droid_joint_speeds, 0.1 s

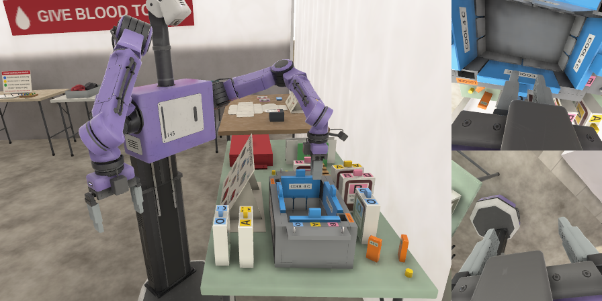R joints 157 -14 -37 124 48 -58 -39, 375 -407 323, 0 0 -100, 0 -100 0, 94. L joints 115 39 53 90 -46 -84 -75, 557 227 250, 0 1 -100, -64 77 0, 26. Torso joints 780. Base. Camera 1016 -672 724, -66 66 -36, 72 69 -5

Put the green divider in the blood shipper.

[-0.02, 0.02, -0.01, -0.03, 0.00, 0.00, 0.00, 0.00, 0.27, 0.74, -0.26, 0.49, -0.26, -0.06, -0.18, 0.73, -0.001, 0.000, 0.000, 0.00]
